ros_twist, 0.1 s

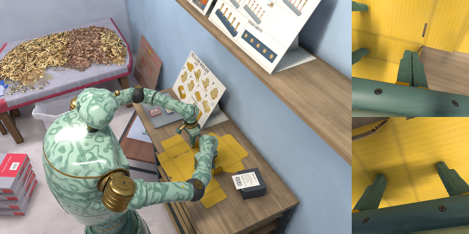R 546 -47 16, 0 14 -99, -100 -1 0, 85. L 545 69 78, 0 -15 -99, 2 99 -15, 0. Base. Camera 21 -848 1346, 30 64 -71, 89 -46 -4

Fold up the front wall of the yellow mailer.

right_twist: {linear: {x: 0.000, y: 0.000, z: 0.000}, angular: {x: 0.00, y: 0.00, z: 0.00}}
right_gripper: {position: 0.085}
left_twist: {linear: {x: -0.174, y: -0.039, z: 0.008}, angular: {x: 0.03, y: 0.00, z: -1.16}}
left_gripper: {position: 0.005}
cmd_vel: {linear: {x: 0.000, y: 0.000}, angular: {z: 0.00}}
